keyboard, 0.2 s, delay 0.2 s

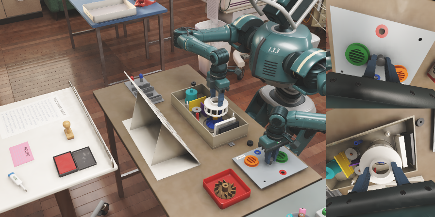R 196 853 1222, 0 100 0, 39 0 -92, 51. L 381 968 971, 0 100 0, -90 0 -44, 21. Base. Camera 1008, -2 59 81, 100 4 0

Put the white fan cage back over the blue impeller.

R> d1 f25 x10 L> x21
